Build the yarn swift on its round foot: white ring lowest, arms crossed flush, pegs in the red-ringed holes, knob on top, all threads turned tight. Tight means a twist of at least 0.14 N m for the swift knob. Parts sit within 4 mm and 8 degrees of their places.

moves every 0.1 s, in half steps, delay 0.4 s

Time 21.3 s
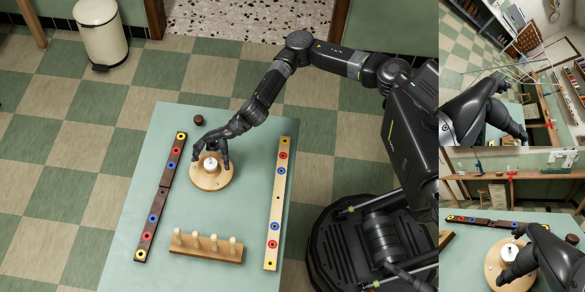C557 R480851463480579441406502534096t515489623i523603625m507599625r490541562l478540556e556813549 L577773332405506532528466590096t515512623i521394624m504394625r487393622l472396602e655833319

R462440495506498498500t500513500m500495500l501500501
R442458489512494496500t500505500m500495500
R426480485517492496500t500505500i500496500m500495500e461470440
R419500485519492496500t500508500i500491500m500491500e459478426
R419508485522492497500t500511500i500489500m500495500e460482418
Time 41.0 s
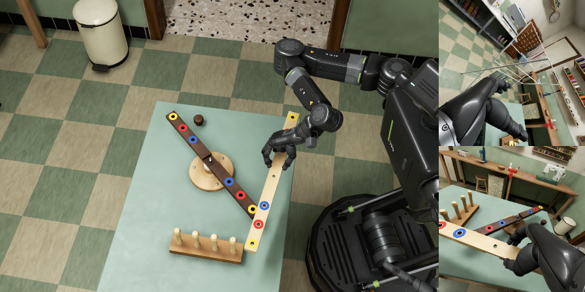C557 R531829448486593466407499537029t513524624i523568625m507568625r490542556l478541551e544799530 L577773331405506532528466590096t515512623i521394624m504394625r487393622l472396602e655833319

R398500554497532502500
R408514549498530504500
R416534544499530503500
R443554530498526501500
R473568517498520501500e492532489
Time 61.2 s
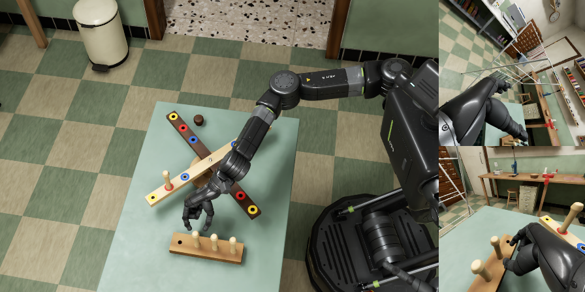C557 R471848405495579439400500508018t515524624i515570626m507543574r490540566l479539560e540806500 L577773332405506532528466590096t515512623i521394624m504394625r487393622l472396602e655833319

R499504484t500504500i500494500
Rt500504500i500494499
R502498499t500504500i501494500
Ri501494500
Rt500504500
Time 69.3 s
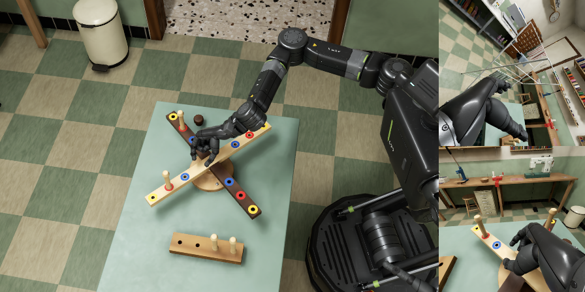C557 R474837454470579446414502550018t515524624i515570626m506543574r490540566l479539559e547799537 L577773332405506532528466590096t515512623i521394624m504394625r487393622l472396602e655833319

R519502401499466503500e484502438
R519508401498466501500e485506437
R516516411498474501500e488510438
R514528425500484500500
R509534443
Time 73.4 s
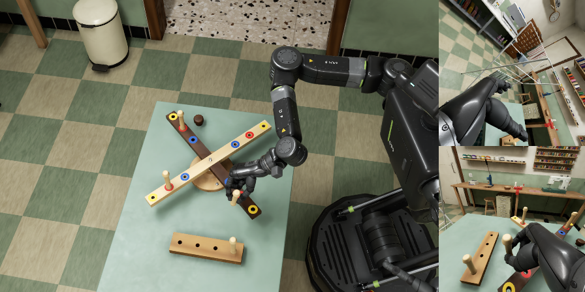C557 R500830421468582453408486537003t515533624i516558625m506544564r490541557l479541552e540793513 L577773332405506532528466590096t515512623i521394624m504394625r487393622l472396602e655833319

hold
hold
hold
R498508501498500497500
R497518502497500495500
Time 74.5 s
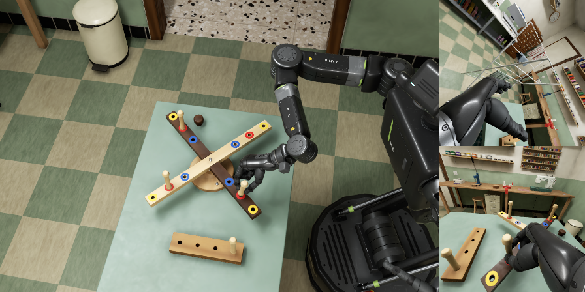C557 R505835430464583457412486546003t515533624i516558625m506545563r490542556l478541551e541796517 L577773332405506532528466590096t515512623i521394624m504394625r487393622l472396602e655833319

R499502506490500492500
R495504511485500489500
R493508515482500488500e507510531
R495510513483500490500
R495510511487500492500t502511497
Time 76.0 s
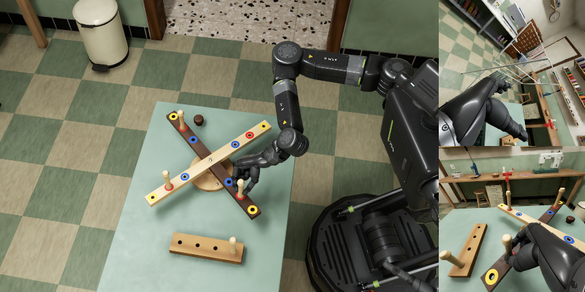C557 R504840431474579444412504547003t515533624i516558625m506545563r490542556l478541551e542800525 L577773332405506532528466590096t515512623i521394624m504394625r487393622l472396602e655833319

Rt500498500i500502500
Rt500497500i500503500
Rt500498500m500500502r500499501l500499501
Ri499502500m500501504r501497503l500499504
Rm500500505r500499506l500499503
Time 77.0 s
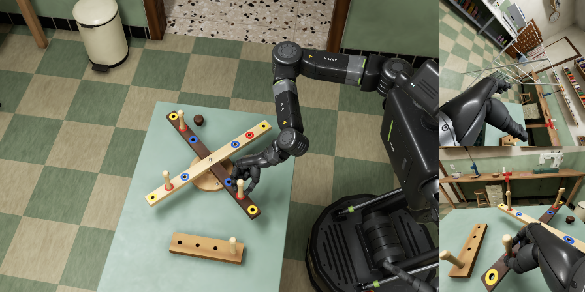C557 R504839431474579444412504547011t515529624i515564625m507545567r490540559l478540554e542800525 L577773332405506532528466590096t515512623i521394624m504394625r487393622l472396602e655833319

R507398478509510496500m500500502r500500502e489430452
R501410453509510496500m500500502r500500502e486438427
R501438424508510494500e484452397
R501466407509512496500e488466374
R502496398509512496500e495480367
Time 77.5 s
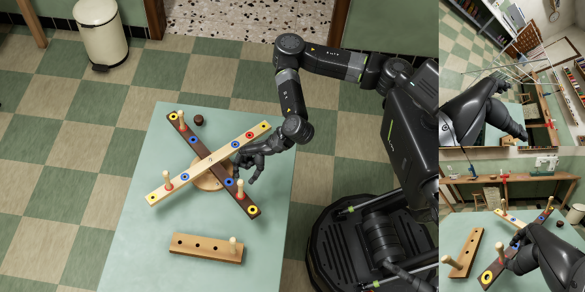C557 R507827436473580447413503549017t515524624i515570625m507544572r490540564l478539559e543793527 L577773332405506532528466590096t515512623i521394624m504394625r487393622l472396602e655833319

R501516400509512496500e504492373
R501548421509512496500
R500574444508512497500
R498594465508512497500
R496596476508510497500e507546447
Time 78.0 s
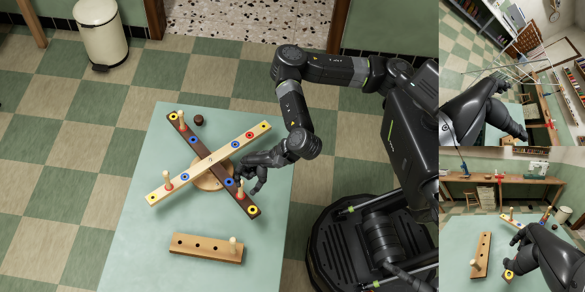C557 R507814417472586457418502558018t515524624i515570625m507544574r490540566l478539559e541782501 L577773331405506532528466590096t515512623i521394624m504394625r487393622l472396602e655833319

R491586480505506497500e508538455
R485572479
R484554480500500500500
R487540485e507536475
R493518493
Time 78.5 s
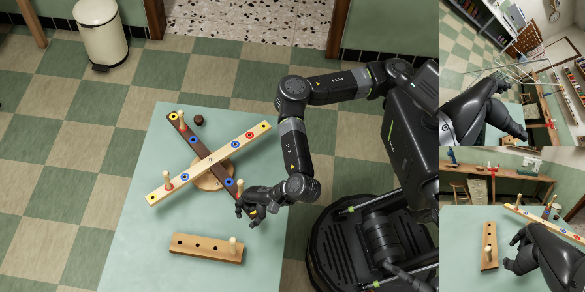C557 R507834402471590467425500566018t515524624i515570625m507544574r490540566l478539559e542790480 L577773332405506532528466590096t515512623i521394624m504394625r487393622l472396602e655833319

R499506498
hold
hold
R493506493500502500500
R483516483e511524473
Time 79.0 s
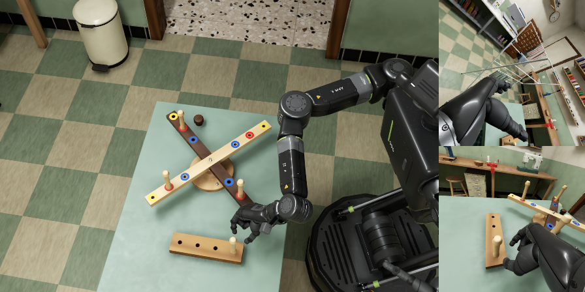C557 R503847397472591469426500567018t515524624i515570625m507544574r490540566l478539559e544799473 L577773332405506532528466590096t515512623i521394624m504394625r487393622l472396602e655833319

R480520478e514534471
R481518479t500502500i500497500
R485510486t500505500i500495500
R490506490
R495502496t500504500i500495500
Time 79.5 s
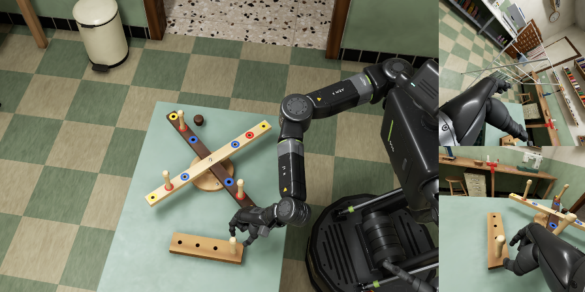C557 R501849395472591469426500568018t515524624i515570625m507544574r490540566l478539559e545801471 L577773332405506532528466590096t515512623i521394624m504394625r487393622l472396602e655833319

Rt500504500i500495500
Ri500495500
Rt500504500i500495500
R501496502t500504500i501495500
Rt500504500i500498500
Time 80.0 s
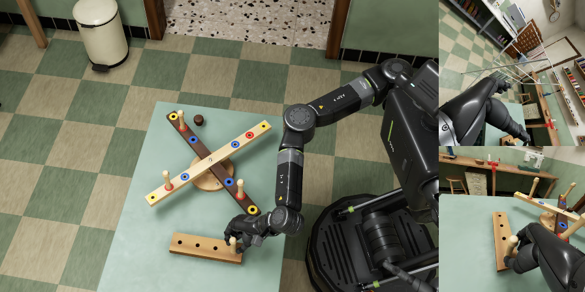C557 R498853391472591469426500567010t515529624i515565625m507544574r490540566l478539559e548804466 L577773332405506532528466590096t515512623i521394624m504394625r487393622l472396602e655833319

Ri501496498
Rt501507498i501491497m500500498r500501498l501500498
R499494503t501511496i502488496m500500497r500500497
R501480502m500500497r500500497l501500497
R501460504t501512496i502488496m500500497r500500497
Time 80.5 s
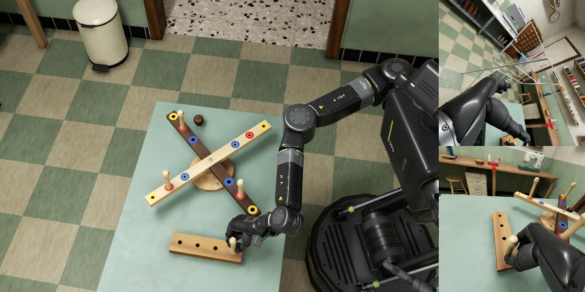C557 R498853391472591469426500567004t515533625i516560626m507544574r490540566l478539559e548804466 L577773332405506532528466590096t515512623i521394624m504394625r487393622l472396602e655833319

R504434512m500500497r500500497l501500498
R504418524500498500500m500500497r500500497l500500498
R506408540502492499500e482450544
R506406554502488496500m500500497r500500497l500500498e480432563
R509408562501486494500e483426570
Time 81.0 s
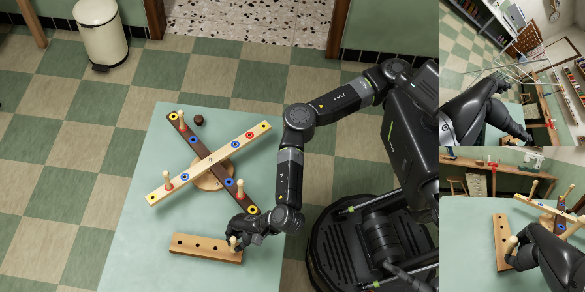C557 R498849391472591469426500568003t515533624i516558625m507544571r490540563l479539556e547803466 L577773332405506532528466590096t515512623i521394624m504394625r487393622l472396602e655833319

R510410564501484494500m500500497r500501497l500501498e488434574
R510412566501484494500
R509416569503484493500m500500497l500501498
R510430581503484493500
R513448593504484495500m500501498r500501499l500501499
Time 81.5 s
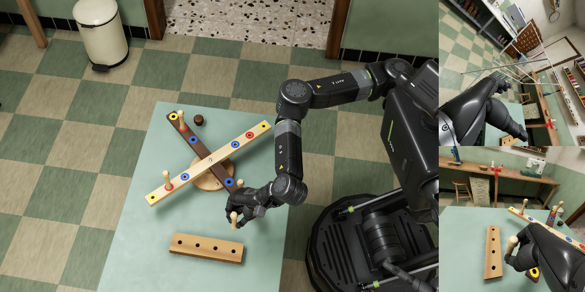C557 R499826402476591468421501562003t515533624i516558625m507544566r490540559l479540554e543788479 L577773332405506532528466590096t515512623i521394624m504394625r487393622l472396602e655833319

R515472602502486496500e503494603
R514488607501486494500e509504611
R515498609501484494500r499502499e516510611
R515500609503484493500e524512612
R514498607503486493500
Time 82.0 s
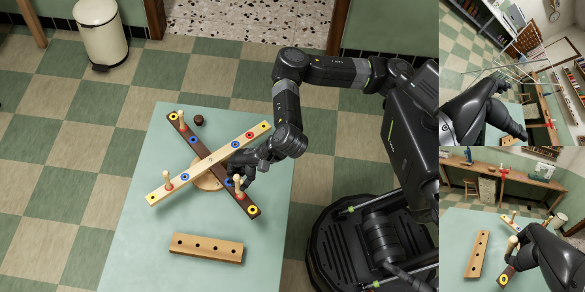C557 R502808421485593467413504550003t515533624i516558625m507545563r490541557l478541551e541779501 L577773332405506532528466590096t515512623i521394624m504394625r487393622l472396602e655833319

R514498607504486495500
R515502609504484495500
R515508606501484494500
R514528600501486494500
R511548592503486493500
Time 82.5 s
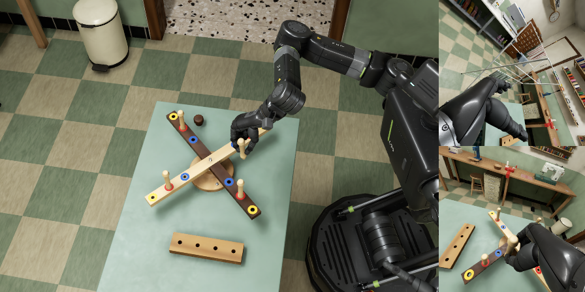C557 R506806449493594466408507538003t515533624i516558625m507545562r490543556l478542551e546781530 L577773332405506532528466590096t515512623i521394624m504394625r487393622l472396602e655833319

R509566576503484493500
R507576563502486496500
R505574545502490496500
R503564529501494497500
R501550516
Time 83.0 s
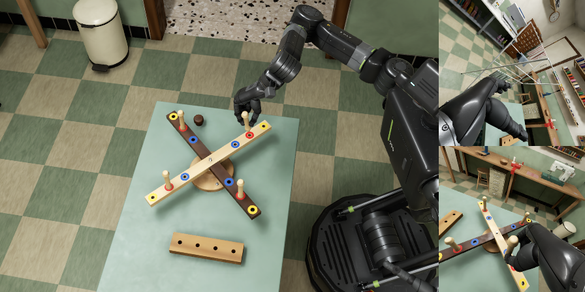C557 R510812475502595468404510525003t515533624i516558625m507545562r490543556l478542551e559789555 L577773332405506532528466590096t515512623i521394624m504394625r487393622l472396602e655833319

R501538509
R501520502
R500506500
hold
hold
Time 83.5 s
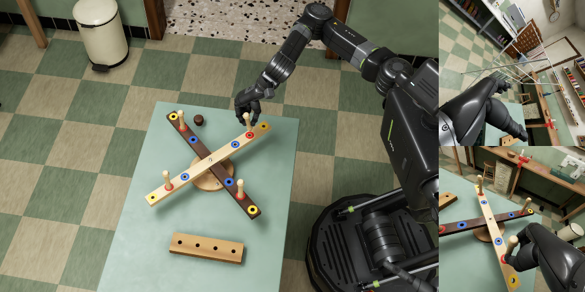C557 R511829486507595469402513517003t515533624i516558625m507545562r490543556l478542551e569798565 L577773332405506532528466590096t515512623i521394624m504394625r487393622l472396602e655833319

hold
hold
R498500501
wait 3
R497506499
R497514499499498498500
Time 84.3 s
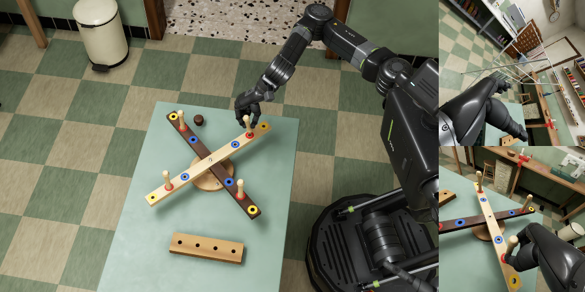C557 R511832486507595469402513517003t515533624i516558625m507545562r490543556l478542551e569799565 L577773332405506532528466590096t515512623i521394624m504394625r487393622l472396602e655833319

R498516501
R498510501
hold
R497502499
R497502499499500503500
R499504498496500505500
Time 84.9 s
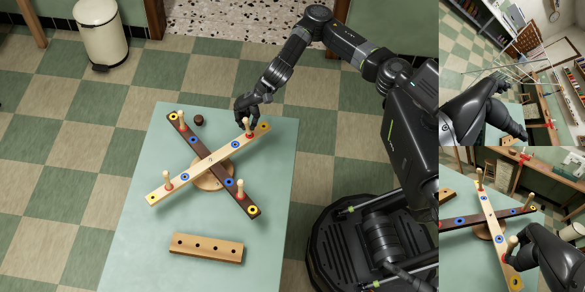C557 R511835486508595468402514517003t515533624i516558625m507545562r490543556l478542551e569800565 L577773332405506532528466590096t515512623i521394624m504394625r487393622l472396602e655833319

R505504504492502510500
R508506509489502515500
R510506510488502518500
R511510509489502515500
R509510506491500511500
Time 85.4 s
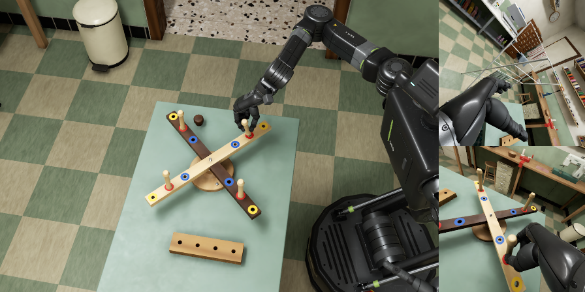C557 R510836485506594467402512516003t515533624i516558625m507545562r490543556l478542551e570800566 L577773332405506532528466590096t515512623i521394624m504394625r487393622l472396602e655833319

R505510504495500506500t502512496
hold
hold
hold
hold
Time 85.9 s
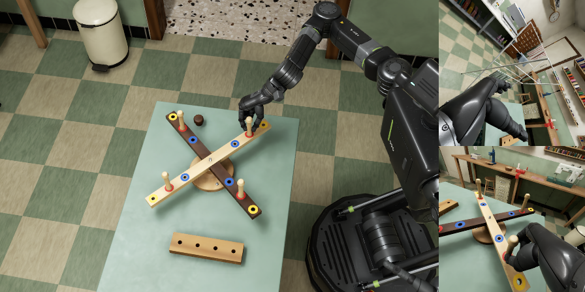C557 R512838487493591459401501517003t515533624i516558625m507545562r490543556l478542551e578802571 L578773332405506532528466590096t515512623i521394624m504394625r487393622l472396602e655833319

hold
hold
Rt502511497i502490497
Rt501505499i501499500m499497504
Rt500490503i500515503m499499528r500499502
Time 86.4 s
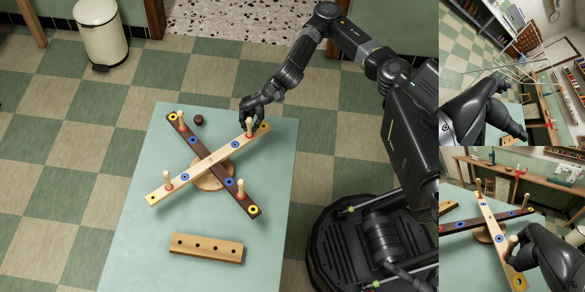C557 R512839487493591458402500517003t516534624i516558625m507545562r490543556l478542551e579803572 L578773332405506532528466590096t515512623i521394624m504394625r487393622l472396602e655833319

Rt499466502i501533502m497524555l500500502
Rt499458499i504535500m499551556r501497506l501499503
Rt500468497i505530496m501560533r500499505l501498504
Rt500482496i506517496m502535509r500499504l500499503
Rm501519499r500500502
Rr500500502l500500502
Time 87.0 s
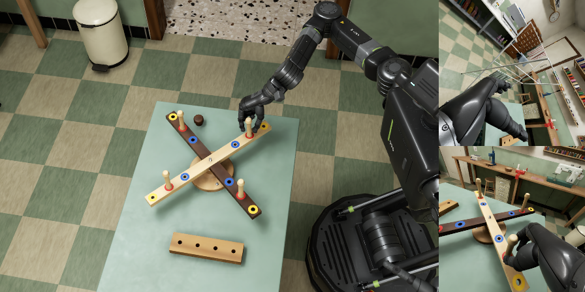C557 R512839487493591458402500517021t516523627i516574629m506544592r490542557l478542551e579803572 L578773332405506532528466590096t515512623i521394624m504394625r487393622l472396602e655833319

Rr500500502
Rr500500502
Rr500500502l500500502
R500496510t500510501i501496500m500494500r500500502l501499503
R497488534t500515501i501491500m500489500
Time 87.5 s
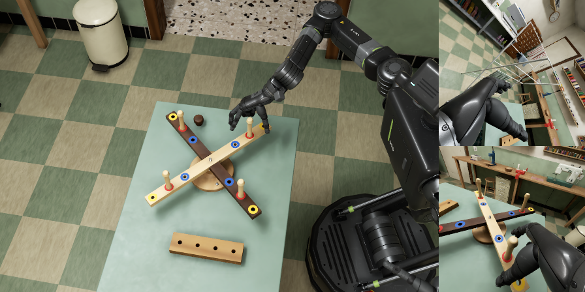C557 R512839487493591458402500517096t515488623i523603625m506604625r490541563l478540556e579803572 L578773332405506532528466590096t515512623i521394624m504394625r487393622l472396602e655833319

R486482554502504499500t500516501i500490500m500487500
R465488558509514496500t500514501m500487501
R443498552516522491500t500513500i500492499m500487500
R432504542520528491500t500506500i500489500m500488500e447494469
R429508537522530490500t500504500i500489500m500495500
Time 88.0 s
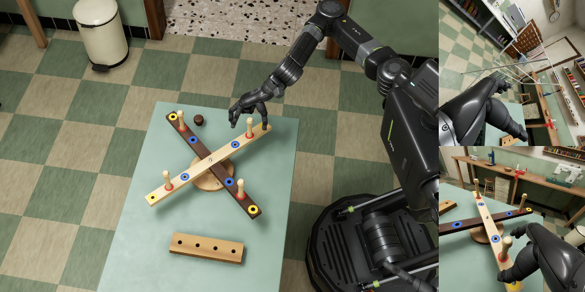C557 R512837492493591458402500518082t515500624i524596627m506598625r490540566l479539560e581802573 L577773332405506532528466590096t515512623i521394624m504394625r487393622l472396602e655833319

R427508536522530490500t500502500i500495500m500496500
R429508537522530490500t500499500i500501500m500499500
R429508537523530491500t500504500i500499500m500497500r500500499l500500499
R429510537523530491500t500499500i500499500m501500500r500499500l500501500
R429514535523530491500t500504500i500497500m500498500r500500499l500500499
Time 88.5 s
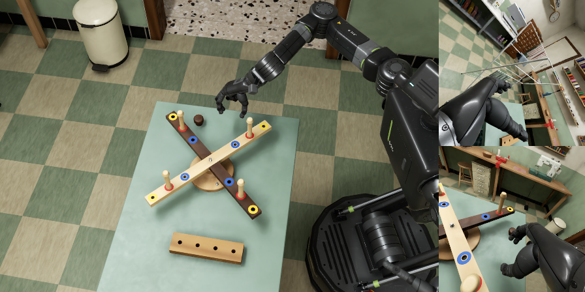C557 R496838504493596474408504538054t515513624i523581626m506582625r490540566l479539560e575801569 L577773332405506532528466590096t515512623i521394624m504394625r487393622l472396602e655833319

R433526530520526491500t499500500m501500500r500500501l500500501
R442540518514518495500t499500500
R456550506509510499500t500499500e471510459
R473550499504504499500
R487538495m499500500l500500499
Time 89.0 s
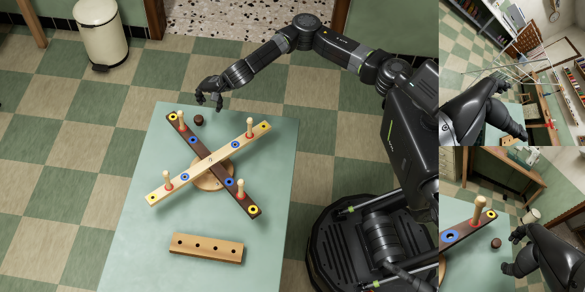C557 R478841514498600494421502562050t515515625i523580626m506579625r490540566l479539559e559800556 L577773332405506532528466590096t515512623i521394624m504394625r487393622l472396602e655833319

R495522496
R499504498
hold
hold
hold
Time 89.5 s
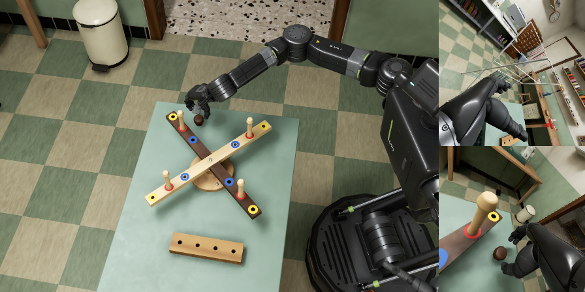C557 R470852515500600500425500567050t515514625i523579626m506579625r490540567l478539560e552803546 L577773332405506532528466590096t515512623i521394624m504394625r487393622l472396602e655833319

R499512498
R498524497
R497528495
R498524497t500503500i500497500m500497500
R502520499t500505500i500495500m500495500
R501514502i500495500
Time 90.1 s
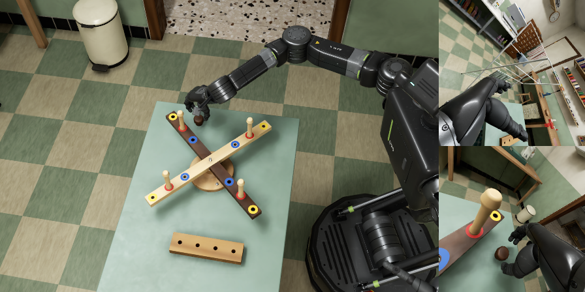C557 R469854515500600500425500567050t515514625i523579626m506579625r490540567l478539559e552804545 L577773332405506532528466590096t515512623i521394624m504394625r487393622l472396602e655833319

R501506502t500505500i500494500m500495500
Rt500504500i500494500m500495500
Rt500504500i500494500m500495500
Rt500504500i500494500m500495500
Rt500505500i500494500m500495500
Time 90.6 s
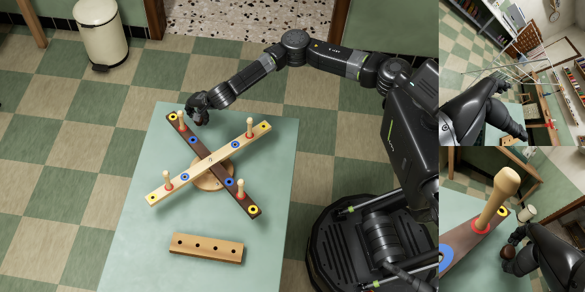C557 R469860514500600500425500567041t515519625i523574626m506575625r490540567l478539559e552807544 L577773332405506532528466590096t515512623i521394624m504394625r487393622l472396602e655833319

Rt500500499i500499500m500495500
Rm500495500
Rt500507499i500495499m500499499r500500499
Rt501514497i499492498m500498498r500500497l501500498
Rt501514498i499494499
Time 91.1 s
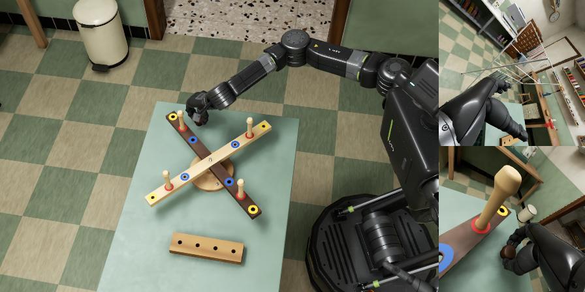C557 R469860514500600500425500567029t515523625i524567626m506567625r490540567l478539559e552807544 L577773332405506532528466590096t515512623i521394624m504394625r487393622l472396602e655833319

R501496502t501514497i499493498m500495498r500500497l501501497
R501480502i499492498r500500497
R500460500r500500497l501500498
R501434497500498500500t502514497i499491497r500500497l500500498
R504414495500494500500r500500497l500500498e501462504
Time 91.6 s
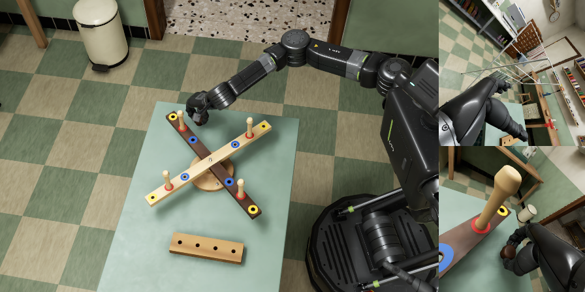C557 R469860514500600500425500567027t515524624i524567626m506567625r490540564l479539557e552807544 L577773332405506532528466590096t515512623i521394624m504394625r487393622l472396602e655833319

R504400492500484500500l500500498e504454509
R505396487500474500500t502515497r500501497l500501498e505456511
R508400473500470500500i498491498l500501498e503462505
R511410453500468500500t502516496m500494498e495466493
R516438428500468500500r499501499l500501499e490474482
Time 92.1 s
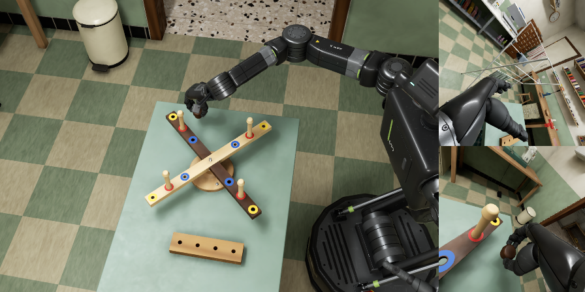C557 R469845513500600500423500564027t515524624i524566625m506566625r490540560l479540554e552802545 L577773332405506532528466590096t515512623i521394624m504394625r487393622l472396602e655833320

R521470407502470499500i498490497l500501499e483488473
R521488398500470500500t502516496e484494470
R522498395500468500500i499489497r500501499
R523498396500468500500t502517496i499489497m500493498
R524502398499470498500r500501499
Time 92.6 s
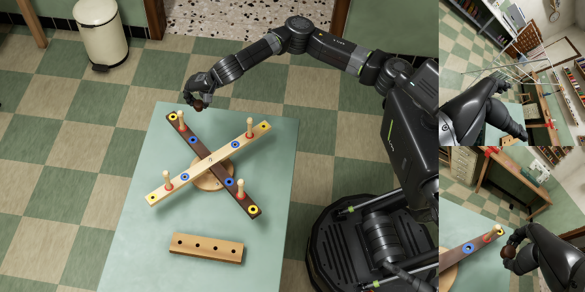C557 R472824501500600500409500541027t515525624i524567626m506566625r490541557l478541552e551793545 L577773332405506532528466590096t515512623i521394624m504394625r487393622l472396602e655833319

R521506400499470498500
R520514410498472501500e484502463
R515534441498478501500
R508550473498484501500
R502552496
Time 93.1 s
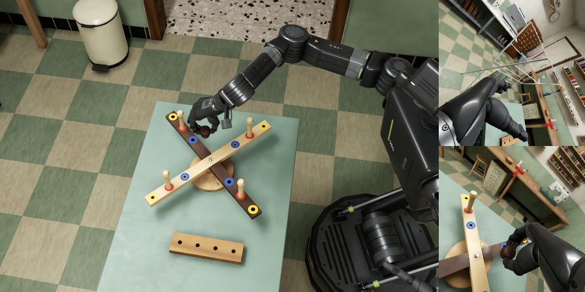C557 R477824474500600500401500514026t515525624i524566626m506566625r490542556l478542551e546792535 L577773332405506532528466590096t515512623i521394624m504394625r487393622l472396602e655833320

R499536503500496500500
R501518504t503518496i498489497r500501500
R501506502
hold
hold
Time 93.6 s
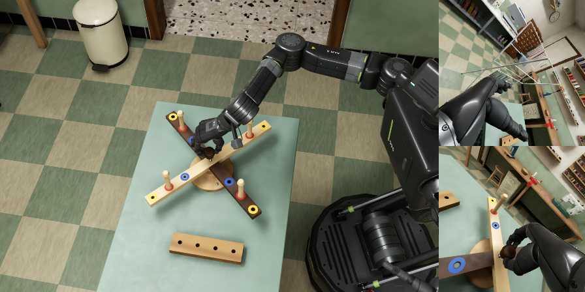C557 R480834463500600500400500499026t515525624i524566626m506566625r490543556l478542551e544797530 L577773332405506532528466590096t515512623i521394624m504394625r487393622l472396602e655833320

hold
hold
R501498504
R502496506
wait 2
R501498502
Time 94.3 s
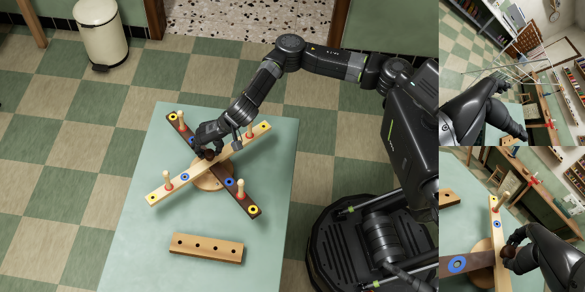C557 R480836463500600500400500499026t516525625i524566626m506566625r490543556l478542551e545798531 L577773332405506532528466590096t515512623i521394624m504394625r487393622l472396602e655833320

hold
R501500502499500498500
R501502502498500497500
R501504502498500497500
hold
R501502502
R501506502
